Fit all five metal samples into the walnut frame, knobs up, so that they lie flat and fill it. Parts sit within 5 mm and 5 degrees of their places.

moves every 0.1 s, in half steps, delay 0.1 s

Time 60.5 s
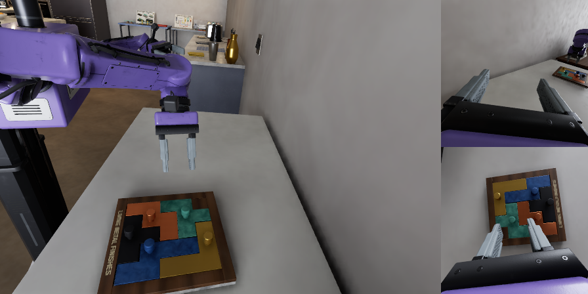C532 R484583360516587453405499467050e425517322 L452549527581507442442515420094e325562560

R590500563502434499500
R588500562502436499500
R575500555502444499500
R563500546500454498500
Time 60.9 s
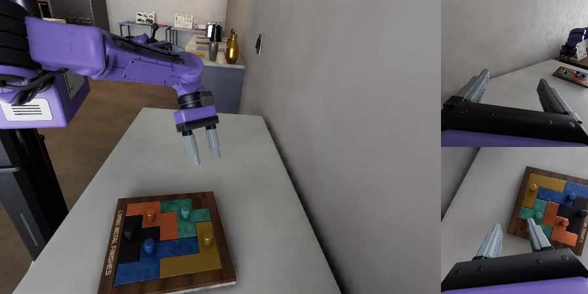C532 R500582371532587463425499434050e431515328 L452549527581507442442515420094e325562560

R544500531502466499500
R530500520500478498500
R516500510502488499500
R507502504
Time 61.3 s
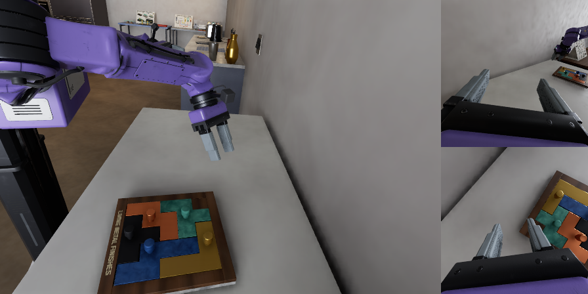C532 R509582378540587472442500418050e434515331 L452549527581507442442515420094e325562560

hold
hold
hold
hold
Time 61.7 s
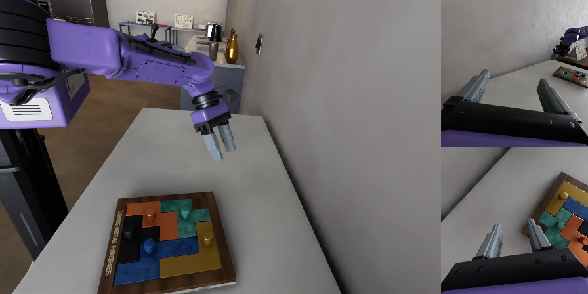C532 R510582378541587473444501417050e434515331 L452549527581507442442515420094e325562560

hold
hold
hold
hold
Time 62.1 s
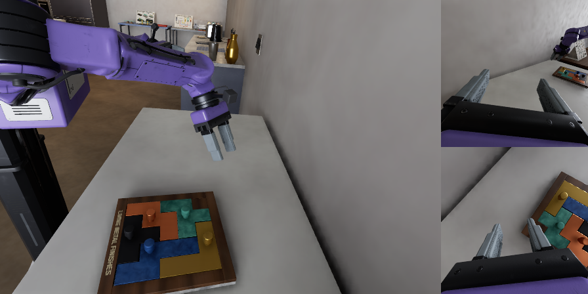C532 R510582378541587473444501417050e434515331 L452549527581507442442515420094e325562560

hold
hold
hold
hold
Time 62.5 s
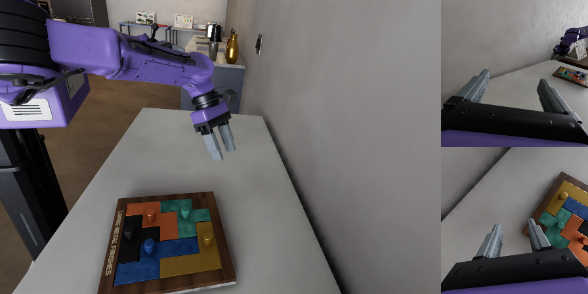C532 R510582378541587473444501417050e434515331 L452549527581507442442515420094e325562560

done
